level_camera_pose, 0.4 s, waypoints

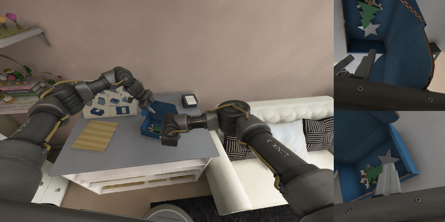R 28 620 440, 5 71 71, 82 37 -43, 0. L -77 522 545, 42 88 21, 18 -31 94, 48. Base. Head 6 45. Camera 742, 1 71 70, 100 -1 0
R507655360505571571582537457000 L481631386542588521518469594048 B500500500 E500500

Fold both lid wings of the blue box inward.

R502658359485563576545573448000 L482631387542588521518469594048
